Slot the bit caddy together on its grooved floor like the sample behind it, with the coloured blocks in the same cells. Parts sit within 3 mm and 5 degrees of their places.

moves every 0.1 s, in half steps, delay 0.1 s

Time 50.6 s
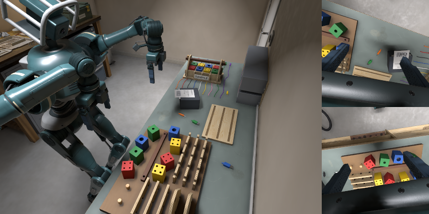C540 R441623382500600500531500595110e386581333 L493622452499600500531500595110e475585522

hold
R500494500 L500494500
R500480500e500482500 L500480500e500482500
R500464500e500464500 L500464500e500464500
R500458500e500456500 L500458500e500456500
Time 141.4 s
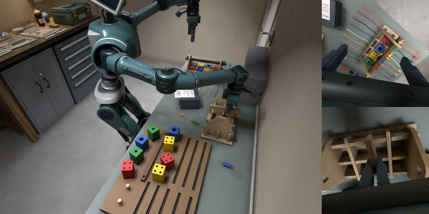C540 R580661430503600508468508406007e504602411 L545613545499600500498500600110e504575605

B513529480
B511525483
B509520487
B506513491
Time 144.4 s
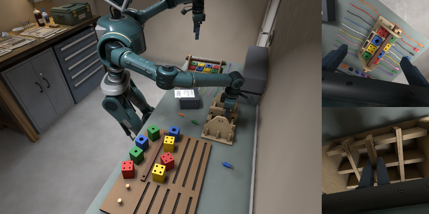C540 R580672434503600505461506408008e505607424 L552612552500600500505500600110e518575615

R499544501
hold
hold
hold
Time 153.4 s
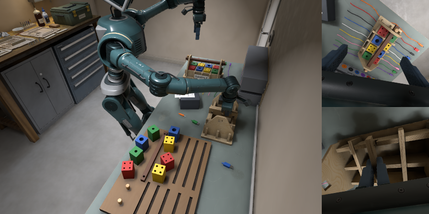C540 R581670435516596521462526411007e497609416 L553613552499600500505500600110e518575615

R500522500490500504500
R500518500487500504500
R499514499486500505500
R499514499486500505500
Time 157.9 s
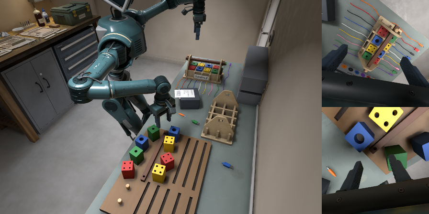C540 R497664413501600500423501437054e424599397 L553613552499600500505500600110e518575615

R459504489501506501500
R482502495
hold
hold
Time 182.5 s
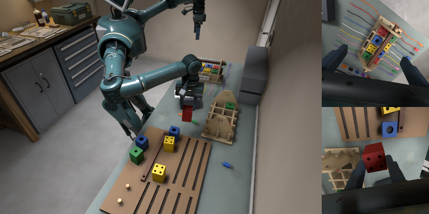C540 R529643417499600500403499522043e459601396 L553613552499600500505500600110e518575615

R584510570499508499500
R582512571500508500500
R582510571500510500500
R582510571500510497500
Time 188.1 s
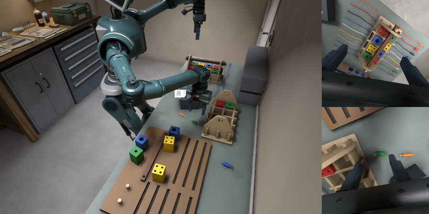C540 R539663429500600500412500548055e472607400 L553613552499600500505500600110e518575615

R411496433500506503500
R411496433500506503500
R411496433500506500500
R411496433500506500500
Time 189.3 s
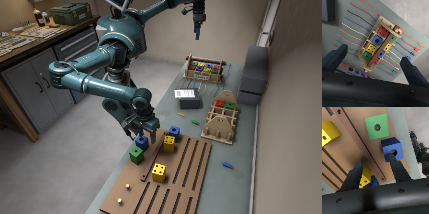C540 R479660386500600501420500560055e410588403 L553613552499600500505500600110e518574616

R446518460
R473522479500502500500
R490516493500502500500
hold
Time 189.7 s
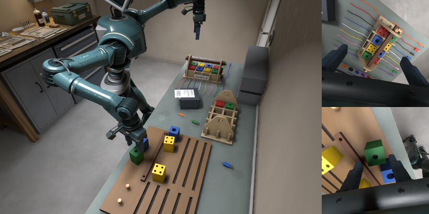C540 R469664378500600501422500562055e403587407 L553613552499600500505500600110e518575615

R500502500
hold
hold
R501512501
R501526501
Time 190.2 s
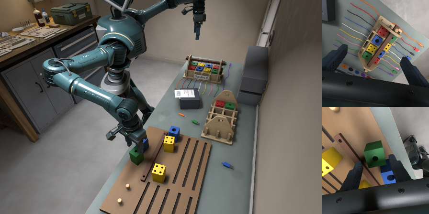C540 R469665378500600500422500563055e403587407 L553613552499600500505500600110e518575615

R501526499
R501518499
R500510500
hold
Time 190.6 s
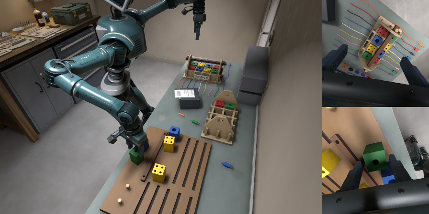C540 R469670378500600500422500563055e405588406 L553613552499600500505500600110e518575615

hold
R500500500500500500460
R500500500500500500460
R500500500500500500460
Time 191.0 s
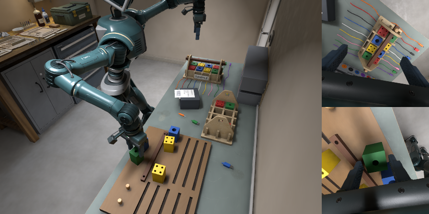C540 R469670378500600500422500563049e405588406 L553613552499600500505500600110e518575615

R500500500500500500460
R500500500500500500490
R500500500500500500490
R500496500500500500490
R500482500
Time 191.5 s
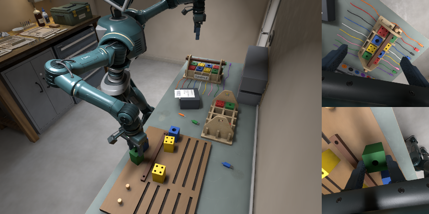C540 R469670378500600500422500563043e405588406 L553613552499600500505500600110e518575615

R501462501
R510434505e490496507
R519412509500498500500e497498503
R535406517501496501500e509498495
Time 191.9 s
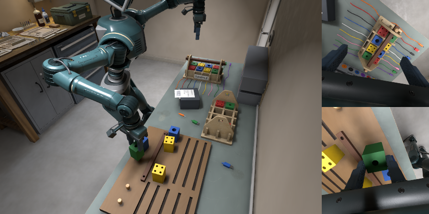C540 R471659379500600500422500563043e403587407 L553613552499600500505500600110e518575615

R549410523501496501500e525498485
R564422531500494500500e543502476
R576434536500494500500e556510470
R588448542500494500500e574518465
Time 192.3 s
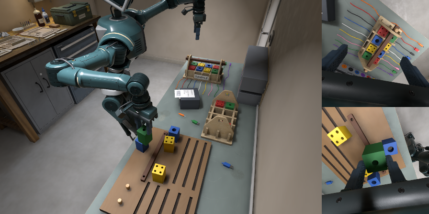C540 R480643383500600500420500560043e408587405 L553613552499600500505500600110e518575615

R592462543500492500500e585524465
R594472546500492500500
R596478548500492500500
R599486548500492500500
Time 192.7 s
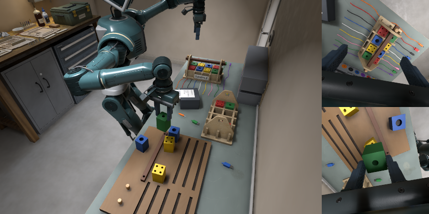C540 R500633393499600501417499556043e426591397 L553613552499600500505500600110e518575615

R599490548501492499500
R599494548501492499500
R599494548499492499500
R599494548499490499500e612524521
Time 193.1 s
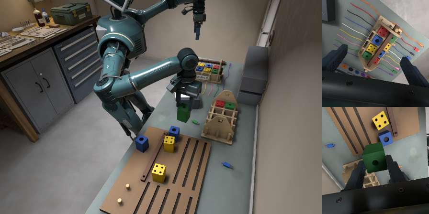C540 R524631404499600501413499550043e451600395 L553613552499600500505500600110e518575615

R599494548500490500500e606508530
R600496549500492500500e601490535
R599500548499492499500e589476537
R594510546499492499500e578478540
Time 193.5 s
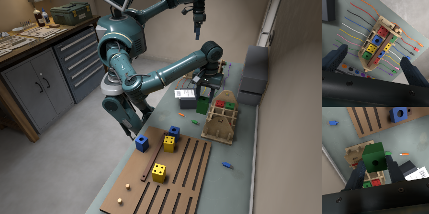C540 R546630415498600501410498544043e475602401 L553613552499600500505500600110e518574615

R585524541500492497500
R563546529
R535564514501496499500
R513584505500498500500
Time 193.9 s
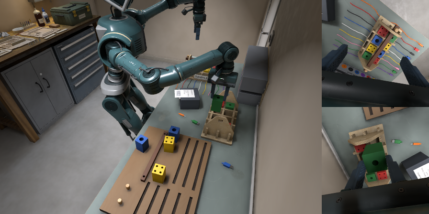C540 R562637422499600500408499540043e490600409 L553613552499600500505500600110e518574615

R503592500
R500576500
R500548500
R499524499
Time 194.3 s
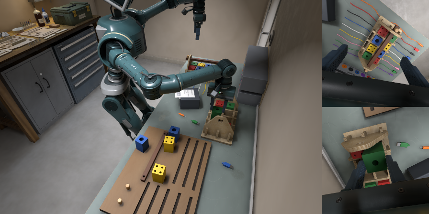C540 R563654422499600500408499539043e490607409 L553613552499600500505500600110e518574616

hold
hold
hold
R497506497
R496514493
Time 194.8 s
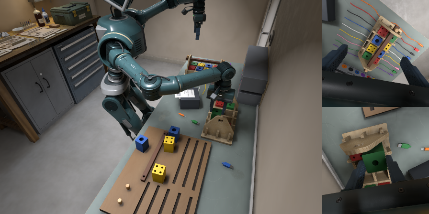C540 R563656422499600500408500539043e489608409 L553613552499600500505500600110e518574616

R496516493
R499512496
R499510499
R500510500
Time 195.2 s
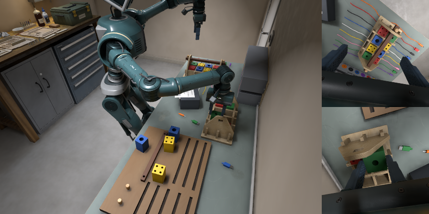C540 R562659421499600500408500539043e488609409 L553613552499600500505500600110e518574616

R500510500
R500508500
R500506500
hold
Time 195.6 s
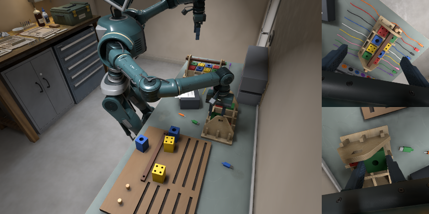C540 R562661421499600500408499539043e488610409 L553613552499600500505500600110e518574616

hold
hold
R500512500
R500526500
R500536500
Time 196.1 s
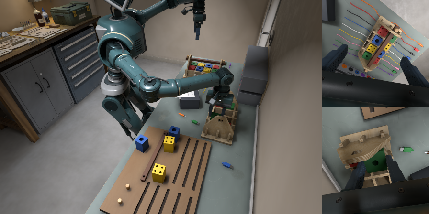C540 R562662421499600500408500539043e488610409 L553613552499600500505500600110e518574615

R501538501
R501530501
R500518500
hold
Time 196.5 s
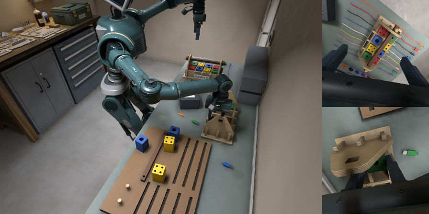C540 R562670421499600500408499539043e488613409 L553613552499600500505500600110e518574615

R500502500500500500510
R500500500500500500509
hold
hold
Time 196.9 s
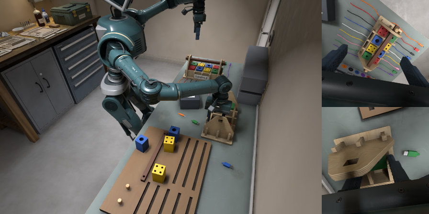C540 R562671421499600500408499539052e488613409 L553613552499600500505500600110e518574616

R500498500
R500482500
R499462499500500500503
R494434497
R486414494
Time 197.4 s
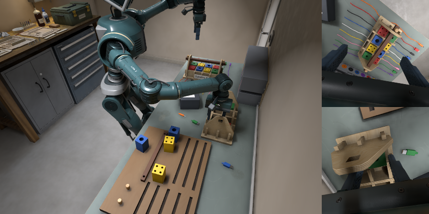C540 R562667421499600500408500539055e488612409 L553613552499600500505500600110e518574616

R469408485500498500500
R451416477500494500500
R433440466500492500500
R418470459500492500500
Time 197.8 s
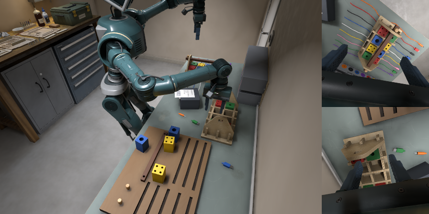C540 R556648418500600500407500537055e483605405 L553613552499600500505500600110e518574616

R411500454501492501500
R407520453501490501500
R407532453500490500500
R408538454500492500500
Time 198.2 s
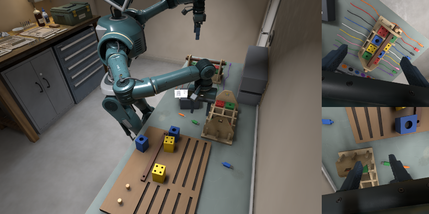C540 R537646409500600500405500531055e464603397 L553613552499600500505500600110e518575616

R410540455501492501500
R411542454501490501500
R417546457500492500500e416476501
R426548462500492500500
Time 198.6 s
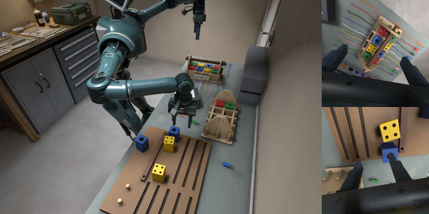C540 R517655399500600501403500524055e442598394 L553613552499600500505500600110e518575616

R450542475
R475534488
R492520497
hold
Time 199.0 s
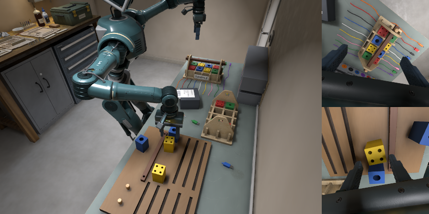C540 R506664393500600501402500521055e432594396 L553613552499600500505500600110e518575615

hold
hold
R501516499
R500532497500498500500
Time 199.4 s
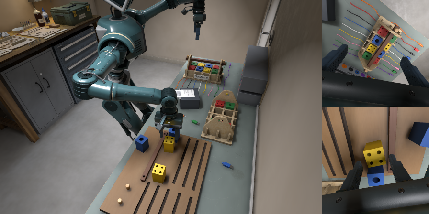C540 R505665393500600501402500521055e431594396 L553613552499600500505500600110e518575615

R499532499
R500522500
R500512500
hold
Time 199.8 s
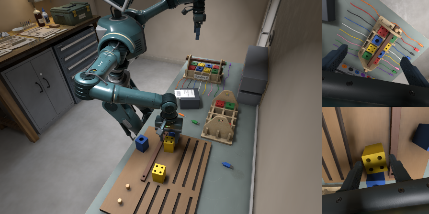C540 R505671393500600501402500520055e433595395 L553613552499600500505500600110e518575615

hold
R500500500499500501460
R500500500499500501460
R501500501500500500460
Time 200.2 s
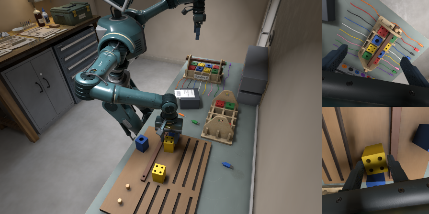C540 R505671393499600500402499520044e433595395 L553613552499600500505500600110e518575615

R500500500501500499490
R500496500500500500490
R500484500500500500490
R504464502
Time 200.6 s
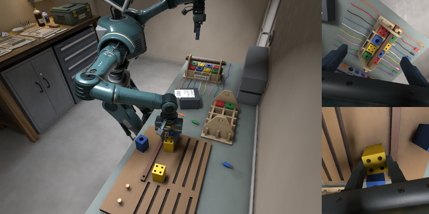C540 R505671393499600500402499520043e433595395 L553613552499600500505500600110e518575615

R512438508500502500500
R524416514
R540412526500502500500
R555418533500504500500
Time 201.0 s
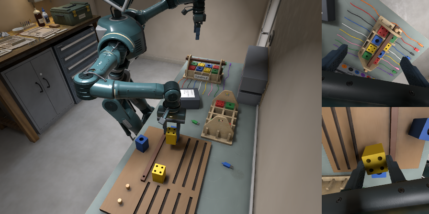C540 R509656395500600500402500521043e433595395 L553613552499600500505500600110e518575615

R568432541500506500500
R576444547500506500500
R583454551500506500500e600522505
R587462553500506500500e606512514
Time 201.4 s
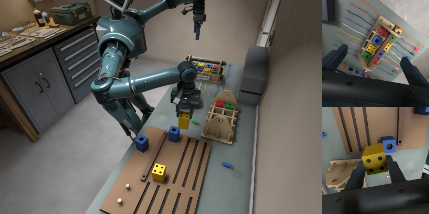C540 R524642404500600500403499525043e448600395 L553613552499600500505500600110e518575615

R588472554500506500500
R590478556500506500500
R591482557499506499500
R593484556499506499500
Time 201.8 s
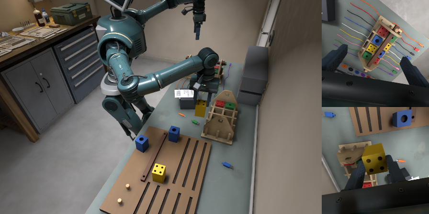C540 R544636416499600500404499529043e471602399 L553613552499600500505500600110e518575615

R590490556500506500500
R591496557501506499500e584480556
R593506556500508497500e577478560
R591516554499508499500e577488568
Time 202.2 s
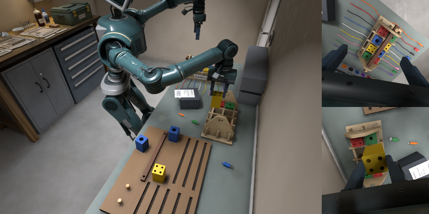C540 R564634428499600500406499534043e492601410 L553613552499600500505500600110e518574616

R584536550499506499500
R577554545499504499500
R558576533
R537586523501502499500
